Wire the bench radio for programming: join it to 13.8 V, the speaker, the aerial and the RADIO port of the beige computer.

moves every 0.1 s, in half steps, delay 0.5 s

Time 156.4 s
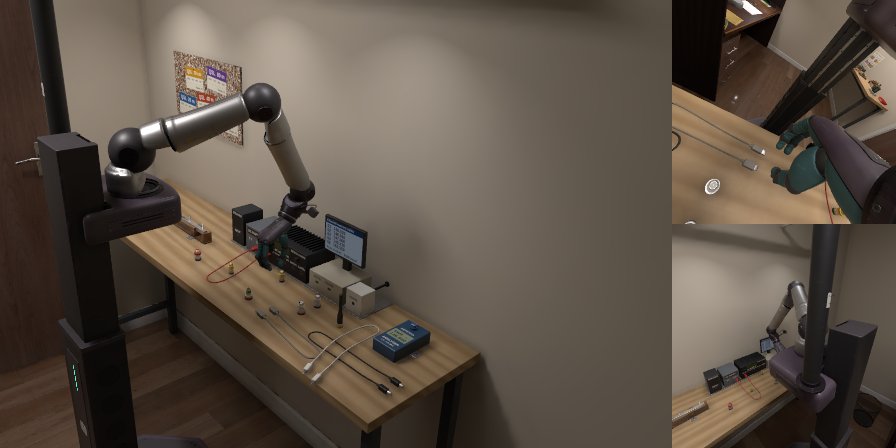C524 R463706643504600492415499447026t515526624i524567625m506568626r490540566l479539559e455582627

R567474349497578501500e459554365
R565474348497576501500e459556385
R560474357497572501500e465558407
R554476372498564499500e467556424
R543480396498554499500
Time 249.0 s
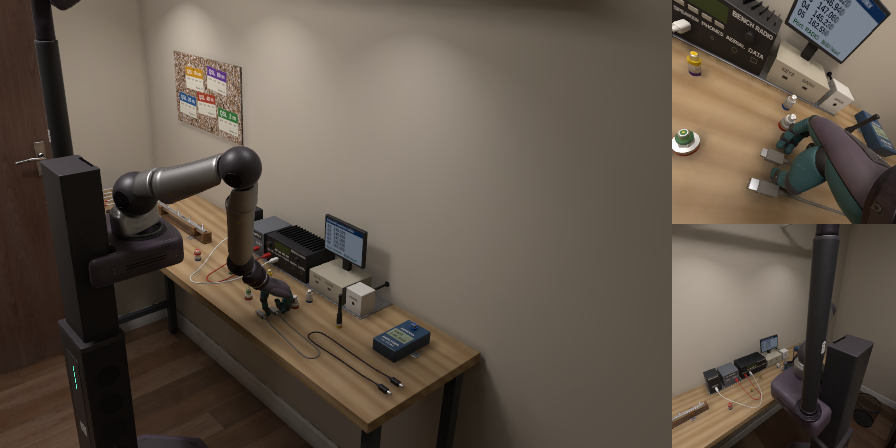C524 R463741638497600509588498547028t515525624i524568625m506568625r490541566l478539559e448610581

Rt500507499i500494500m500496500
Rt500503499i500499500m500495500
Ri499500499m500494500
Rt501513497i498493498m500497499r500500499
Rt502522494i498489497m500495497r500500497l501501498
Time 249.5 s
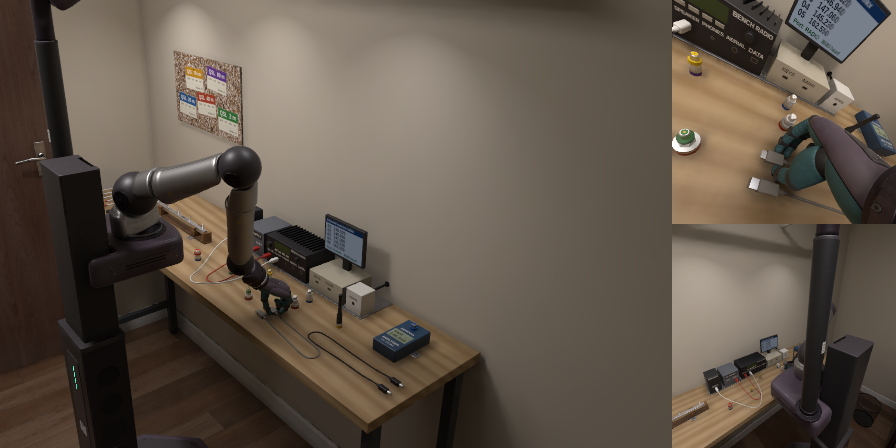C524 R463741638497600509588499547017t515529625i524560626m506561625r490541566l478539559e448610581

Rt503529490i497485495m499492495
Rt502527490r500500497l501501497
Rm499490495r500500497
Rt503526490l500500498
Rr500500497l500500498
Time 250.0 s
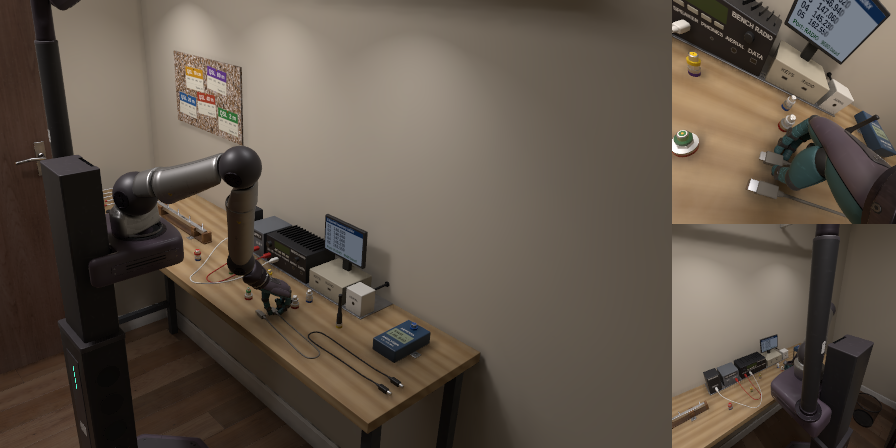C524 R464741638498600509588498547013t515530625i524558626m506557626r490541566l478539559e448610581

hold
Rr500500497l500501498
hold
R498500499r500501497l500501498
R498496499
R498484499
R501466498500502500500r499501499l500501499
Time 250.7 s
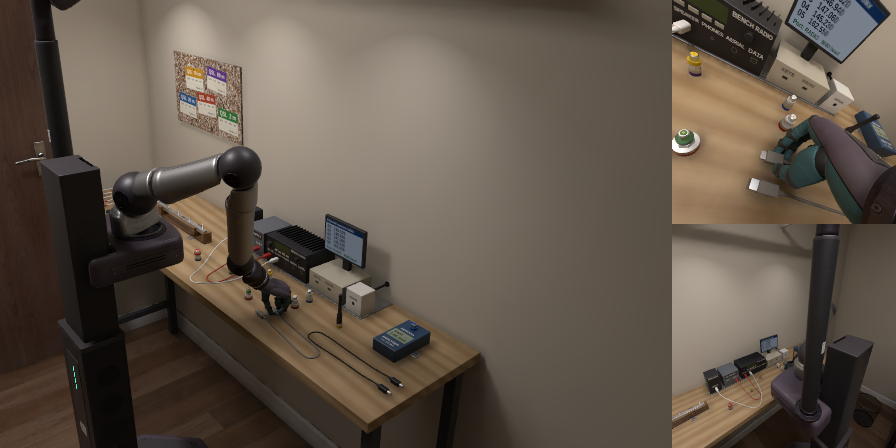C524 R463741638497600509588498547010t514532625i524558626m506557625r490541559l479540554e448610581

R507442492500512500500
R515424481502528501500
R527424469502546501500
R535442462504562500500
R539462463504572500500
R537476468506576501500e497478533
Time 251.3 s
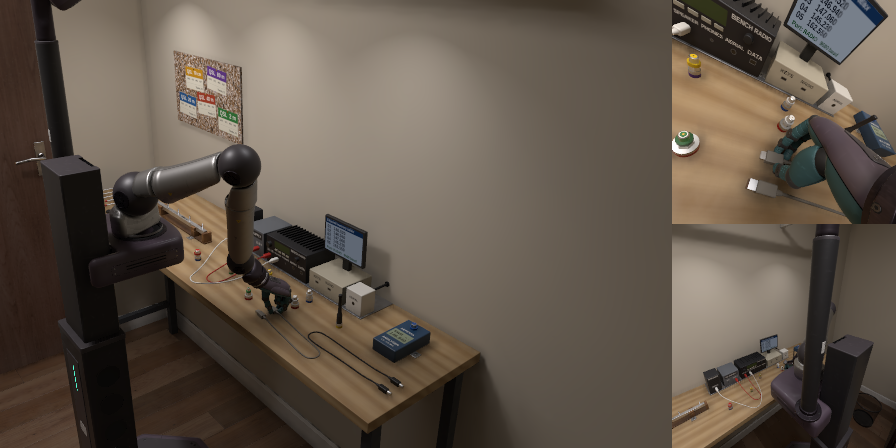C524 R464739637497600509588498547010t514532625i524558626m506557625r490542556l478542552e447608581

R532480476511578501500e502484533
R523478488513576501500e504490530
R516478500517576498500
R509482512518576496500
R506490522519576495500
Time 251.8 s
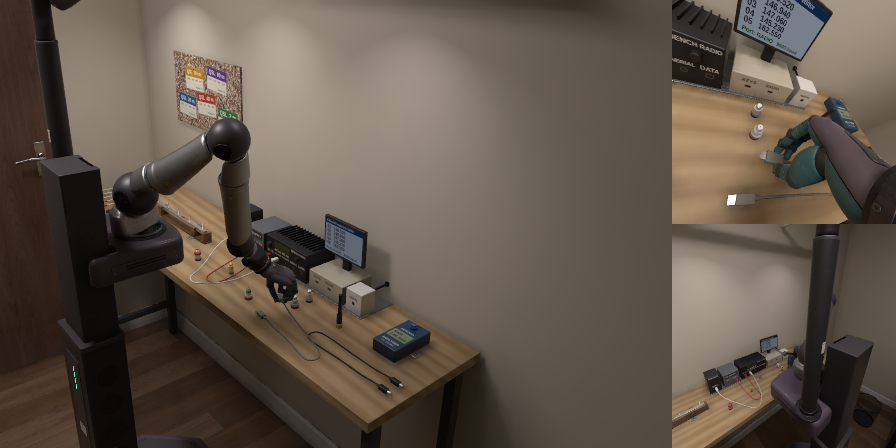C524 R469726632500599512599498517010t514533625i524558626m506557625r490542556l478542551e441594586

R507500529518576492500
R505508532517572491500e539544540
R505514532515564490500e540552539
R504514530510554490500e536550534
R503514523507540492500
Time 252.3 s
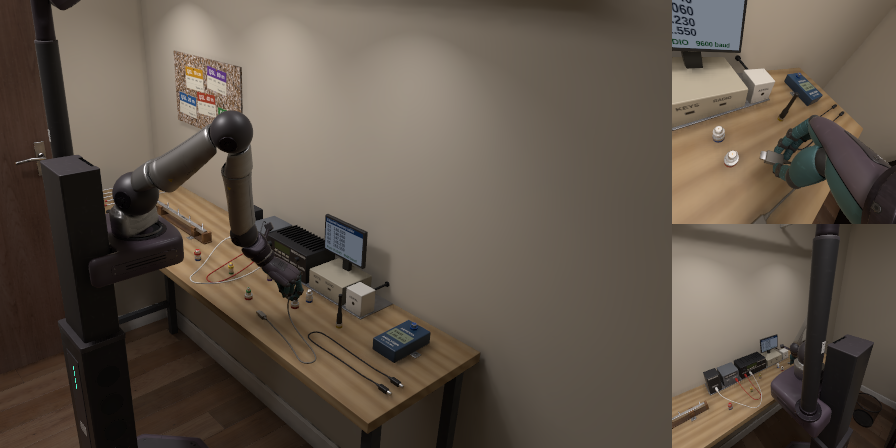C524 R475722630508598520593499464010t514533625i524558626m506557625r490542556l478542551e442592592

R500510516505528496500
R500506509504516497500
hold
hold
hold
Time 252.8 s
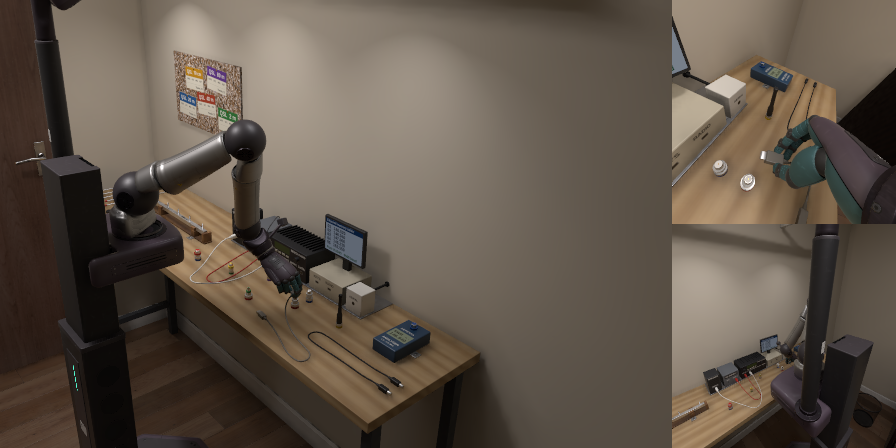C524 R477723637525594523566501425010t514533625i524558626m506557625r490542556l478542551e449600600

hold
hold
hold
hold
hold
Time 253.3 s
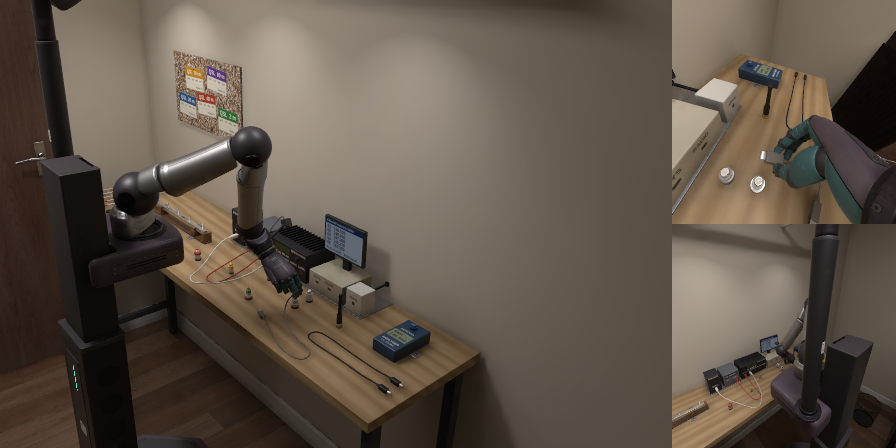C524 R478725639530593522556502417010t514533625i524558626m506557625r490542556l478542551e452604602

R506502506496502503500
R516504516492504507500
R532508529487508511500
R542512540482508515500
R554516547478510519500
R560518552476512523500e522544563
R558520551477512524500e522552558
R551520547481510521500
R538520538487508515500
R526518526490504510500
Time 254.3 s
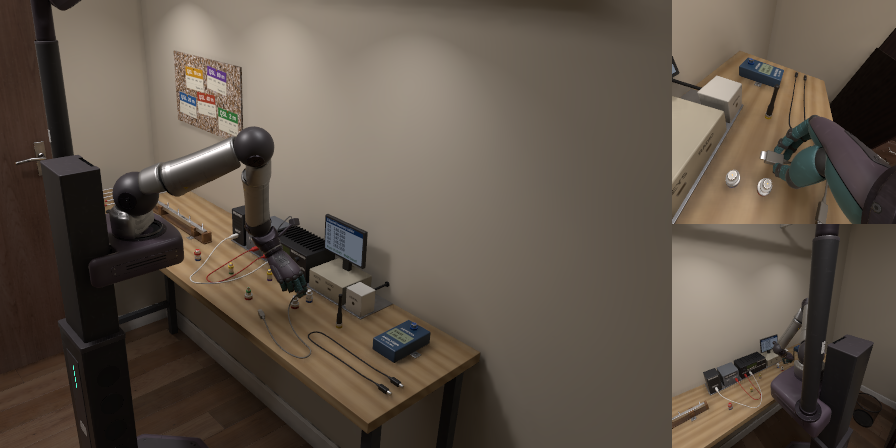C524 R482726642526595515553499415010t514533625i524558626m506557625r490542556l478542551e453606608

R516514516
R511510509
R511506509
R513502510
R514500512
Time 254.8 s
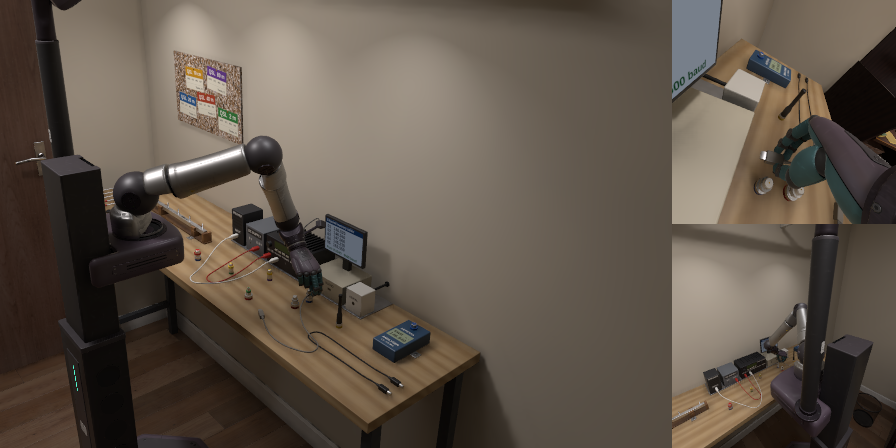C524 R493731651511599499547494412010t514533625i524558626m506557625r490542556l478542551e457615619

R512498511
R511498513
R509498512
R506498510
R505498507
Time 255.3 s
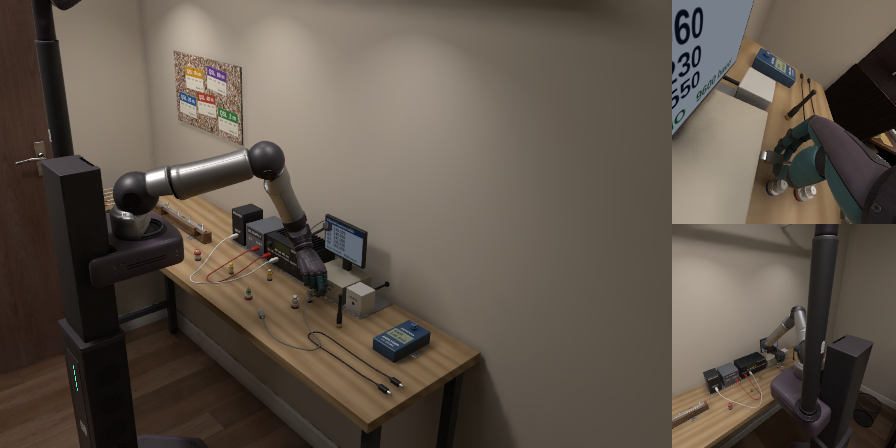C524 R496733654509600497547493412010t514533625i524558626m506557625r490542556l478542551e458619623

hold
hold
R499498502
R495498497503500499500
R492498493
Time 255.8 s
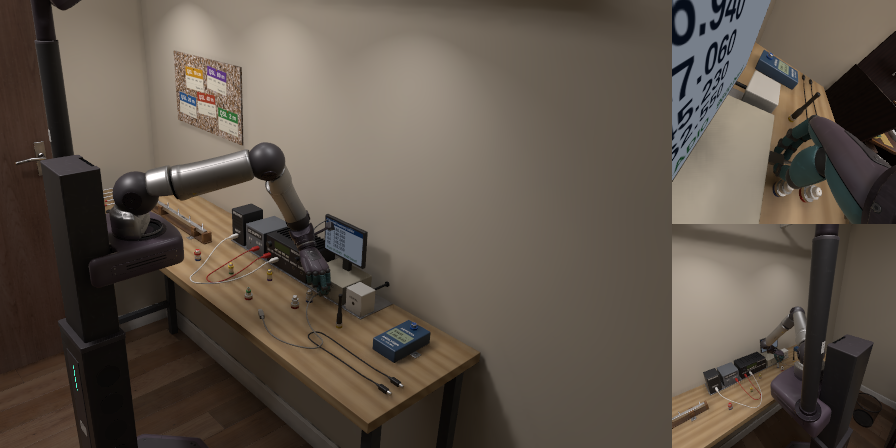C524 R498733656509600496546493412010t513533625i524558626m506557625r490542556l478542551e458620624

R491498492500502500500
R491496492495504504500
R496498495490506510500
R502498501491506511500
R508498507
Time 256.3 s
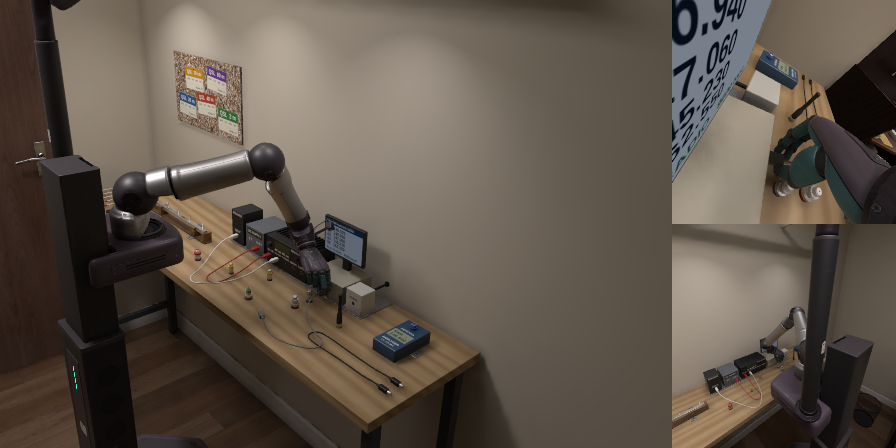C524 R498733656509600496546493412010t513533625i524558627m506557625r490542556l478542551e458620624

R510498510
R510498510
R507498508
hold
hold
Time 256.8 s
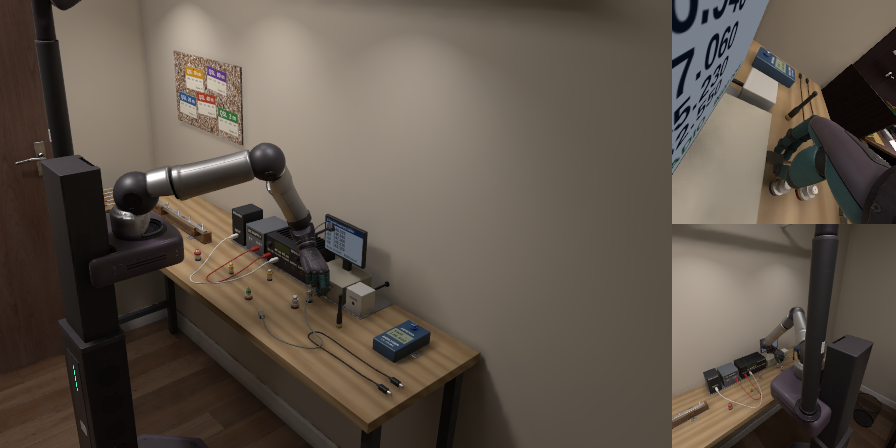C524 R497733655505600493545492411010t514533625i524558626m506557625r490542556l478542551e459621625

hold
R499500502
R495498497
R491498492
R489498491502498497500
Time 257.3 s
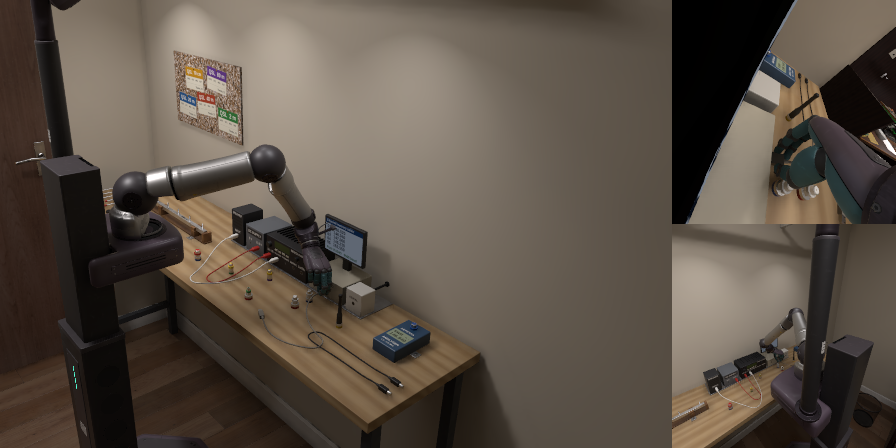C524 R498733656503600492543491410010t513533625i524558627m506558625r490542556l478542551e459622626

R488500489510492487500
R491500488520488477500
R494498494519488479500
R501498503
R506498510
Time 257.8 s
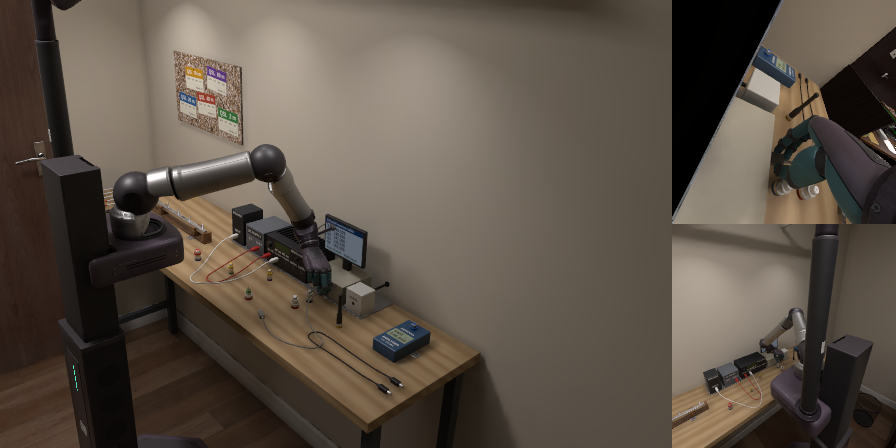C524 R498733656503600492544491411010t513533625i524558627m506558625r490542556l478542551e459621626

R509500512
R507500508
hold
hold
hold
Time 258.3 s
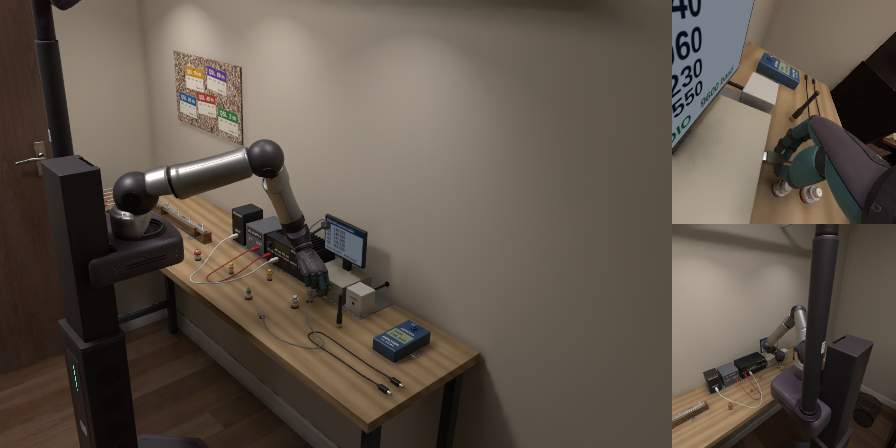C524 R497733655514599502548495413010t513533625i524558627m506558625r490542556l478542551e458617622

R504498509t506529488i497483493m500487494r500501500
R507498516t506530488i497482493
R509496521t506530487
R509496525m499486493
R509496528503498499500
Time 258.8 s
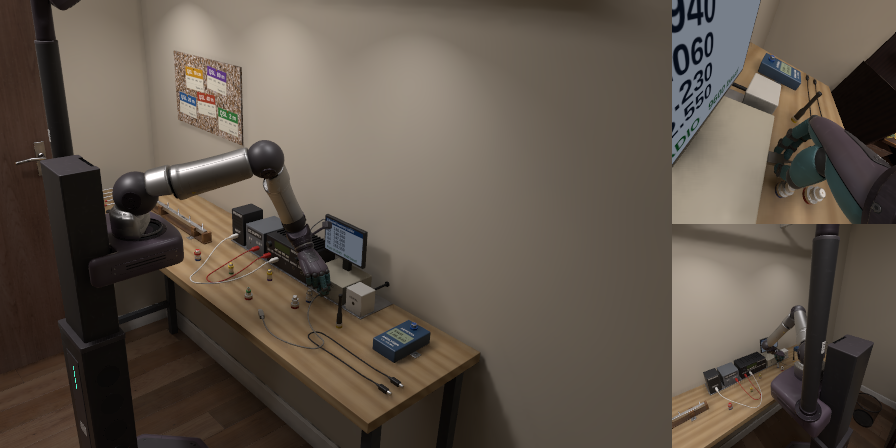C524 R498733656514599502548494413010t512533624i524558626m506558625r490542556l478542551e458618623

R510496531
hold
R511498529
R511500525e502508501
R512500523e503510499
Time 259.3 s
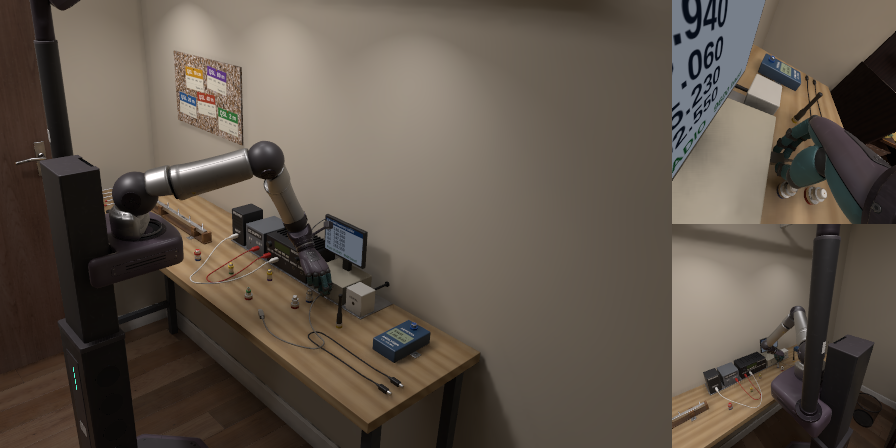C524 R499733657514599501548494412009t512535624i526559627m506560626r490543556l478542551e458619624

R511498522
R511496522
hold
hold
R503496511
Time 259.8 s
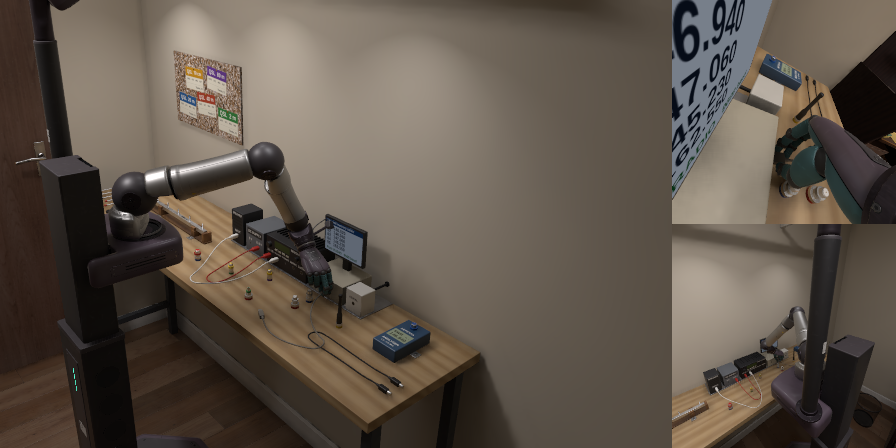C524 R499733658514599500547494412009t511536624i526559627m506561626r490543556l478542551e458620625

R496496503
R493496496
R491498495
R491498495
hold
hold
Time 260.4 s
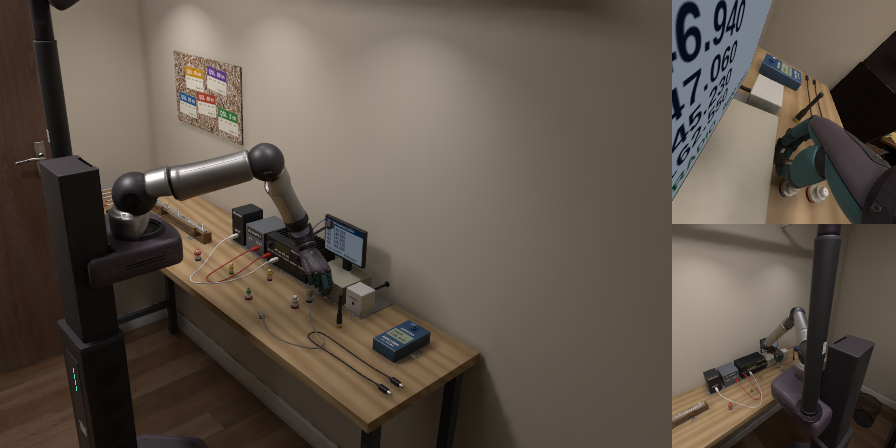C524 R499733658514599500547494412009t511536624i526559627m506560626r490543556l478542551e458620624

hold
R498498499500500500500
hold
hold
R497498498
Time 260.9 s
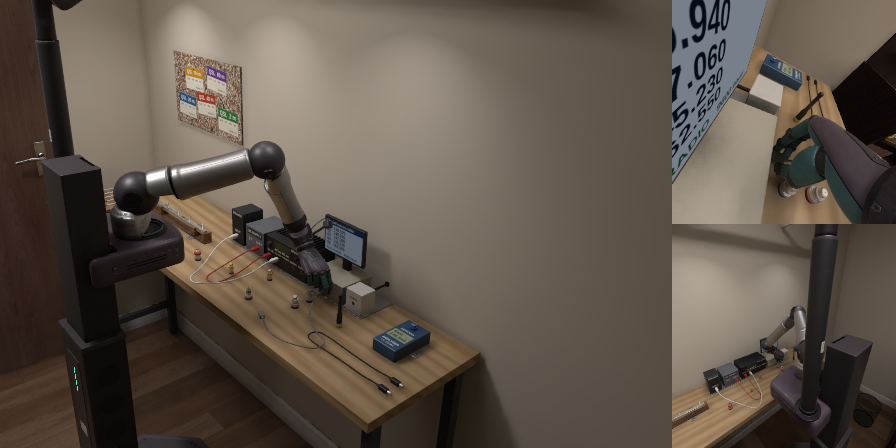C524 R499733657515599502549494413009t514535624i526559627m507559625r490543556l478542551e458618623

R498498499
hold
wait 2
Rt505530487
Rt504526490i495484494m499488495l501499500
Rt503512496i497495497m499497498r500498503l500500502
